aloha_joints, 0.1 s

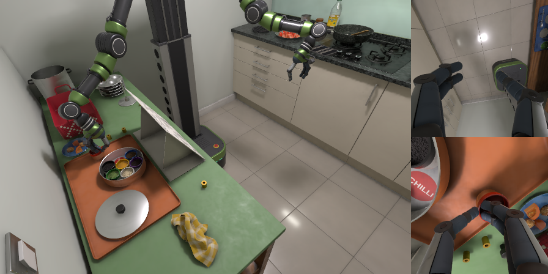R joints 66 37 32 27 -86 53, 330 -701 908, -8 -11 -99, -58 -80 14, 0, tips 0 -9 145, 12 9 147, -12 9 146. L joints 20 39 46 33 -109 57, 631 357 1026, 0 0 -100, -31 -95 0, 60, tips 0 39 145, 12 -38 147, -12 -38 147. Torso joints 840. Base. Camera 1251 -693 1627, -62 41 -67, 60 80 -6
[0.348, 0.686, 0.805, 0.574, -1.908, 0.988, 0.47, 0.000, 0.039, 0.145, 0.012, -0.038, 0.147, -0.012, -0.038, 0.147, 1.156, 0.638, 0.552, 0.476, -1.502, 0.934, 0.00, 0.000, -0.009, 0.145, 0.012, 0.009, 0.147, -0.012, 0.009, 0.146, 0.840, 0.000, 0.000, 0.000]

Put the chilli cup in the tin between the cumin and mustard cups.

[0.348, 0.686, 0.806, 0.575, -1.908, 0.987, 0.48, 0.000, 0.039, 0.145, 0.012, -0.038, 0.147, -0.012, -0.038, 0.147, 1.151, 0.576, 0.735, 0.476, -1.618, 0.968, 0.00, 0.000, 0.005, 0.138, 0.012, -0.002, 0.141, -0.012, -0.002, 0.141, 0.840, 0.000, 0.000, 0.000]
